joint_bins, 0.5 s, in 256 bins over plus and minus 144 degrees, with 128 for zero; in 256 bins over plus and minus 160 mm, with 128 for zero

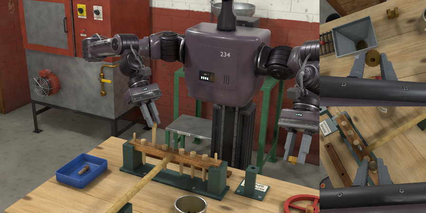R joints 87 58 -70 122 -65 6 -85, 472 -70 1054, 30 58 -76, 89 -46 0, 16. L joints 143 71 -126 103 -70 1 98, 567 392 1097, 57 1 -82, -30 -93 -22, 27. Torso joints 689. Base. Camera 1561 558 1631, -81 -45 -38, -49 87 0

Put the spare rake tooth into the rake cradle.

122 129 124 128 135 122 123 1 128 128 128 128 128 128 128 0 131 128 128 128
